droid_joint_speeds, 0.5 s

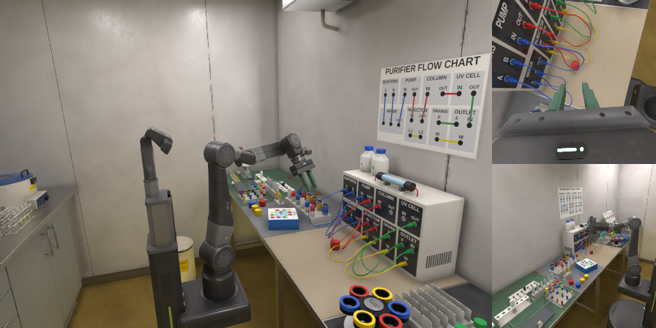R joints -23 13 74 -30 89 94, 515 9 265, 25 -44 -86, -94 -33 -10, 32. Torso joints 306. Base. Camera -108 -1119 683, 27 94 -23, 96 -28 -4

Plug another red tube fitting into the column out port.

[0.00, 0.00, 0.00, 0.00, 0.00, 0.00, 0.71, 0.000, 0.002, 0.076, 0.000]
